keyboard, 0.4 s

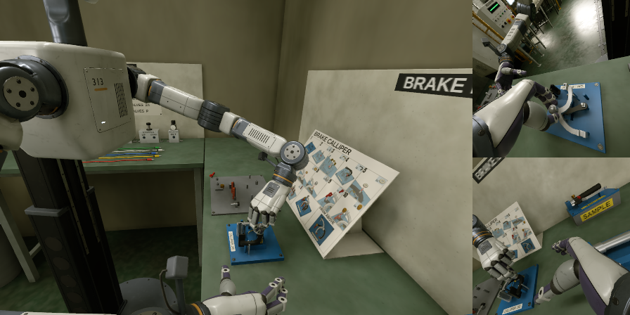R 41 390 308, 25 36 90, 96 0 -27, 96, tips 15 -12 123, 21 106 124, 4 106 125, -13 107 122, -28 104 102. L 81 408 489, 0 100 -1, 74 1 67, 12, tips 15 -33 124, 24 -61 125, 6 -59 125, -10 -43 56, -22 -42 51. Base. Camera 474, 1 37 93, 100 -2 0

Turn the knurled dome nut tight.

L> z5 thumb 1 13 3 index 2 -10 2 middle 0 -8 2
